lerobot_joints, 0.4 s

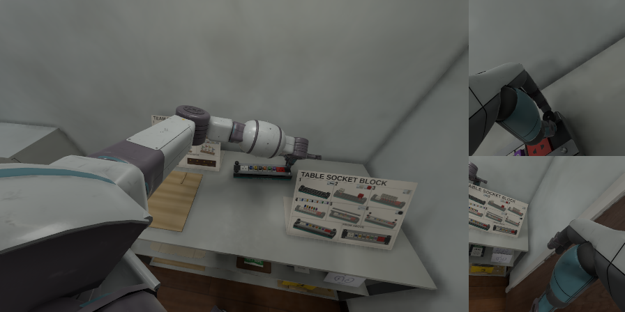R joints -56 51 129 138 117 -101 15, 151 -498 588, 0 0 -100, 100 0 0, 119, tips 21 -14 152, 30 130 154, 6 130 154. L joints 84 32 -97 85 36 -72 94, 806 139 67, 1 1 -100, -90 -43 -2, 5, tips 22 -39 153, 24 -76 155, 9 -54 83. Torso joints 547. Base. Head 34 44. Camera 124 46 730, 59 40 -70, 56 -83 0
{"right_j1.pos": -56.2, "right_j2.pos": 51.2, "right_j3.pos": 129.5, "right_j4.pos": 138.2, "right_j5.pos": 117.2, "right_j6.pos": -100.8, "right_j7.pos": 15.2, "right_grip.pos": 100, "right_thumb_x.pos": 21.3, "right_thumb_y.pos": -13.7, "right_thumb_z.pos": 151.9, "right_index_x.pos": 29.9, "right_index_y.pos": 129.7, "right_index_z.pos": 153.6, "right_middle_x.pos": 5.8, "right_middle_y.pos": 130.3, "right_middle_z.pos": 154.5, "left_j1.pos": 83.9, "left_j2.pos": 31.7, "left_j3.pos": -96.7, "left_j4.pos": 84.7, "left_j5.pos": 35.9, "left_j6.pos": -71.8, "left_j7.pos": 94.0, "left_grip.pos": 5, "left_thumb_x.pos": 21.6, "left_thumb_y.pos": -39.1, "left_thumb_z.pos": 152.7, "left_index_x.pos": 24.3, "left_index_y.pos": -75.6, "left_index_z.pos": 154.8, "left_middle_x.pos": 8.7, "left_middle_y.pos": -54.2, "left_middle_z.pos": 83.0, "t1.pos": 547.4, "forward.pos": 0.0, "left.pos": 0.0, "turn_left.pos": 0.0, "pan.pos": 34.3, "tilt.pos": 44.2}

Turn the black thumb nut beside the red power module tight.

{"right_j1.pos": -56.2, "right_j2.pos": 51.1, "right_j3.pos": 129.5, "right_j4.pos": 138.2, "right_j5.pos": 117.2, "right_j6.pos": -100.8, "right_j7.pos": 15.1, "right_grip.pos": 100, "right_thumb_x.pos": 21.2, "right_thumb_y.pos": -13.5, "right_thumb_z.pos": 151.9, "right_index_x.pos": 30.0, "right_index_y.pos": 129.5, "right_index_z.pos": 153.6, "right_middle_x.pos": 5.7, "right_middle_y.pos": 130.2, "right_middle_z.pos": 154.5, "left_j1.pos": 85.0, "left_j2.pos": 34.2, "left_j3.pos": -98.3, "left_j4.pos": 86.1, "left_j5.pos": 36.5, "left_j6.pos": -62.8, "left_j7.pos": 84.9, "left_grip.pos": 0, "left_thumb_x.pos": 25.1, "left_thumb_y.pos": -71.3, "left_thumb_z.pos": 140.2, "left_index_x.pos": 29.6, "left_index_y.pos": -42.9, "left_index_z.pos": 140.3, "left_middle_x.pos": 8.8, "left_middle_y.pos": -55.3, "left_middle_z.pos": 78.9, "t1.pos": 547.2, "forward.pos": 0.1, "left.pos": 0.0, "turn_left.pos": 0.0, "pan.pos": 34.2, "tilt.pos": 44.2}
